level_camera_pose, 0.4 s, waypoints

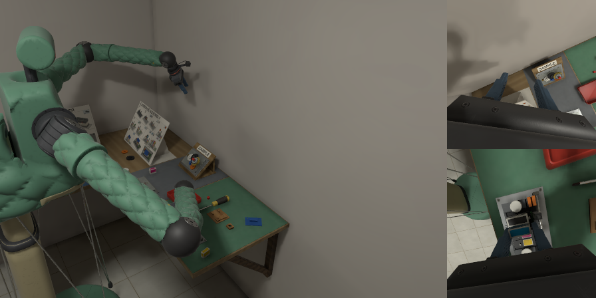R -163 1107 1266, -14 97 19, 81 0 59, 42. L -190 682 1907, 42 85 31, 3 33 -94, 56. Base. Camera 1177, 2 49 87, 100 -4 0
R459777566486597519581500559042 L452670727542585531503533406056 B500500500

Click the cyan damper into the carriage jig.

R459780566486597520581500559033
